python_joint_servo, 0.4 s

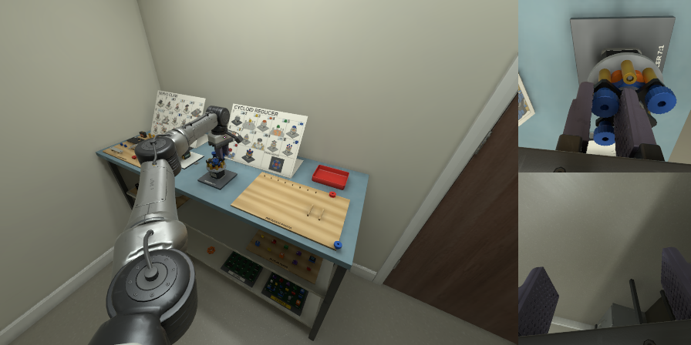R joints -8 112 26 114 -63 96 -148, 377 -427 292, 0 0 -100, 0 -100 0, 94. L joints 82 110 -81 52 91 -93 -105, 86 889 135, 0 0 -100, -73 -68 0, 23. Torso joints 293. Base. Head 84 35. Camera 169 88 580, 9 82 -57, 99 -10 0
right.servo_j([-0.146, 1.956, 0.458, 1.996, -1.099, 1.668, -2.576])
right.gripper.move(0.094)
left.servo_j([1.437, 1.923, -1.411, 0.907, 1.583, -1.629, -1.831])
left.gripper.move(0.023)
torso.move(0.293)
base.move(0.000, 0.000, 0.000)
head.move(1.466, 0.610)

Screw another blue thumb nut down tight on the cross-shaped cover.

right.servo_j([-0.144, 1.958, 0.459, 1.992, -1.097, 1.671, -2.578])
left.servo_j([1.449, 1.930, -1.409, 0.917, 1.578, -1.632, -2.767])
left.gripper.move(0.019)
torso.move(0.292)
